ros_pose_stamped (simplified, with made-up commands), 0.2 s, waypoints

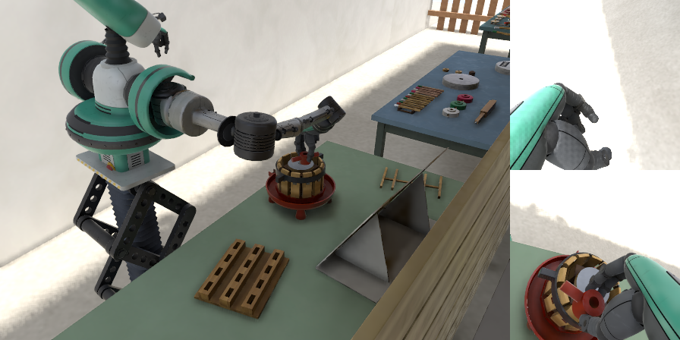R 393 -393 996, 1 1 -100, 36 93 2, 25, tips 15 25 124, 24 66 126, 6 65 125, -10 42 56, -22 42 51. L 482 467 1154, -1 -1 -100, -94 -34 1, 22, tips 15 -21 124, 15 -73 125, 7 -43 74, -10 -40 66, -21 -39 59. Base. Camera -599 -1152 1695, 61 61 -52, 69 -72 -3
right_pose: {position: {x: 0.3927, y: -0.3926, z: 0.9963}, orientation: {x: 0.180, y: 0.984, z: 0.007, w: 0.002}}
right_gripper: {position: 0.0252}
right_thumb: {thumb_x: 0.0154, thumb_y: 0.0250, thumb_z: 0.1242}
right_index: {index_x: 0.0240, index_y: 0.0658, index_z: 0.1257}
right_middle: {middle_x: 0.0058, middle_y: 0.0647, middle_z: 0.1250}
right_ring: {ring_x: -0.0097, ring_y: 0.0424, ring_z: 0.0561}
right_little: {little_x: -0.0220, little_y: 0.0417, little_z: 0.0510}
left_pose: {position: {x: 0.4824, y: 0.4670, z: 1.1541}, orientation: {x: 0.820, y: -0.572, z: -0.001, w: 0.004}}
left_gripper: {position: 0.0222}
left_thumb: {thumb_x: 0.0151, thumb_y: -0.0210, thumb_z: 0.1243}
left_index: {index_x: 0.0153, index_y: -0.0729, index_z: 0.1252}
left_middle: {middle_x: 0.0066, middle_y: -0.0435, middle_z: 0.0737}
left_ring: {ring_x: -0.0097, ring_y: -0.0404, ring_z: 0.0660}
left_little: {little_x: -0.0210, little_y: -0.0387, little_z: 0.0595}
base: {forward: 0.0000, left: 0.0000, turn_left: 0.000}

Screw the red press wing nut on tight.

right_pose: {position: {x: 0.4267, y: -0.3553, z: 0.9958}, orientation: {x: 0.094, y: 0.996, z: 0.006, w: 0.004}}
right_gripper: {position: 0.0103}
right_thumb: {thumb_x: 0.0188, thumb_y: 0.0531, thumb_z: 0.1151}
right_index: {index_x: 0.0213, index_y: 0.0493, index_z: 0.1199}
right_middle: {middle_x: 0.0057, middle_y: 0.0526, middle_z: 0.1201}
right_ring: {ring_x: -0.0098, ring_y: 0.0426, ring_z: 0.0558}
right_little: {little_x: -0.0217, little_y: 0.0417, little_z: 0.0510}
left_pose: {position: {x: 0.4820, y: 0.4673, z: 1.1541}, orientation: {x: 0.820, y: -0.572, z: -0.001, w: 0.005}}
left_gripper: {position: 0.0225}
left_thumb: {thumb_x: 0.0152, thumb_y: -0.0210, thumb_z: 0.1243}
left_index: {index_x: 0.0153, index_y: -0.0721, index_z: 0.1251}
left_middle: {middle_x: 0.0066, middle_y: -0.0435, middle_z: 0.0738}
left_ring: {ring_x: -0.0097, ring_y: -0.0403, ring_z: 0.0655}
left_little: {little_x: -0.0212, little_y: -0.0387, little_z: 0.0593}
